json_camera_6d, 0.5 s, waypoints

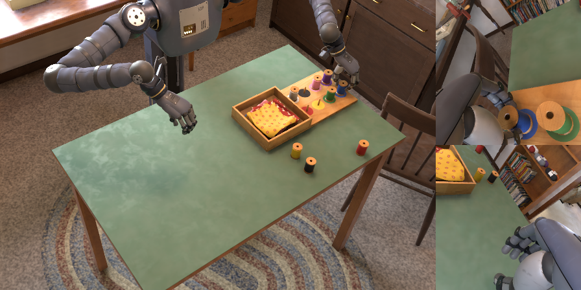R -114 -67 1564, 4 68 73, 94 23 -26, 29, tips 15 25 124, 21 69 125, 4 69 125, -13 70 121, -27 72 110. L 485 -234 1891, -5 65 76, -89 -38 27, 27, tips 15 -25 124, 24 -67 125, 6 -67 125, -10 -43 56, -22 -42 51. Base. Camera 1310, 4 -66 -75
{"right": {"position": [-0.114, -0.067, 1.564], "rotation": [0.341, -0.696, 0.632, 0.939, 0.225, -0.260], "gripper": 0.029, "thumb": [0.015, 0.025, 0.124], "index": [0.021, 0.069, 0.125], "middle": [0.004, 0.069, 0.125], "ring": [-0.013, 0.070, 0.121], "little": [-0.027, 0.072, 0.110]}, "left": {"position": [0.485, -0.234, 1.891], "rotation": [-0.462, 0.657, -0.596, -0.886, -0.378, 0.270], "gripper": 0.027, "thumb": [0.015, -0.025, 0.124], "index": [0.024, -0.067, 0.125], "middle": [0.006, -0.067, 0.125], "ring": [-0.010, -0.043, 0.056], "little": [-0.022, -0.042, 0.051]}, "base": [0.000, 0.000, 0.000]}

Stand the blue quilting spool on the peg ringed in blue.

{"right": {"position": [-0.114, -0.067, 1.563], "rotation": [0.341, -0.696, 0.632, 0.939, 0.225, -0.260], "gripper": 0.029, "thumb": [0.015, 0.024, 0.124], "index": [0.021, 0.069, 0.125], "middle": [0.004, 0.069, 0.125], "ring": [-0.013, 0.070, 0.121], "little": [-0.027, 0.072, 0.110]}, "left": {"position": [0.484, -0.233, 1.892], "rotation": [-0.461, 0.657, -0.596, -0.886, -0.376, 0.271], "gripper": 0.033, "thumb": [0.015, -0.021, 0.124], "index": [0.024, -0.071, 0.125], "middle": [0.006, -0.071, 0.125], "ring": [-0.010, -0.043, 0.056], "little": [-0.022, -0.042, 0.051]}, "base": [0.000, 0.000, 0.000]}
